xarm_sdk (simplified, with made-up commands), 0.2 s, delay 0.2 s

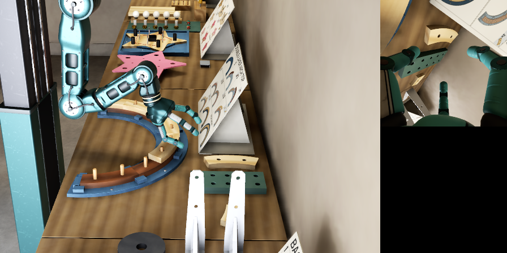R 421 -7 967, 82 0 -58, 58 8 81, 95, tips 0 -56 153, 48 28 153, -48 28 153. Base. Camera 635 -1575 1788, -12 88 -45, 99 15 2
arm.set_servo_cartesian([420.8, -7.0, 966.9, 125.5, 4.1, 92.7])
arm.set_gripper_position(544)
arm.move_thumb(0.0, -55.8, 152.5)
arm.move_index(48.2, 27.8, 152.6)
arm.move_middle(-48.0, 27.7, 152.6)
base.move(0.0, 0.0, 0.0)

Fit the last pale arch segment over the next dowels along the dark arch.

arm.set_servo_cartesian([434.5, -17.5, 967.3, 134.0, -28.6, 64.0])
arm.set_gripper_position(542)
arm.move_thumb(0.0, -56.8, 152.4)
arm.move_index(47.7, 28.1, 152.6)
arm.move_middle(-47.5, 28.0, 152.6)
base.move(-0.1, -0.1, 0.0)
